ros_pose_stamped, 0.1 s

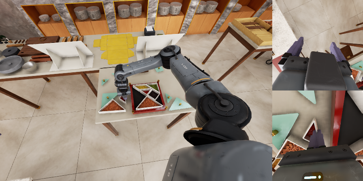R 460 -359 30, 0 0 -100, -77 -63 0, 3. L 774 227 284, 50 0 -87, 0 -100 0, 94. Base. Head -61 58. Camera 193 -60 774, 25 -46 -85, -88 -48 0
right_pose: {position: {x: 0.4600, y: -0.3591, z: 0.0299}, orientation: {x: -0.904, y: 0.428, z: -0.001, w: 0.000}}
right_gripper: {position: 0.0031}
left_pose: {position: {x: 0.7740, y: 0.2270, z: 0.2842}, orientation: {x: 0.966, y: 0.000, z: 0.259, w: 0.001}}
left_gripper: {position: 0.0940}
base: {forward: 0.0000, left: 0.0000, turn_left: 0.000}
head: {pan: -1.067, tilt: 1.019}

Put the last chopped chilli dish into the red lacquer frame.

right_pose: {position: {x: 0.4598, y: -0.3591, z: 0.0314}, orientation: {x: -0.904, y: 0.428, z: -0.002, w: 0.000}}
right_gripper: {position: 0.0000}
left_pose: {position: {x: 0.7739, y: 0.2271, z: 0.2841}, orientation: {x: 0.966, y: 0.000, z: 0.259, w: 0.001}}
base: {forward: 0.0000, left: -0.0001, turn_left: 0.000}
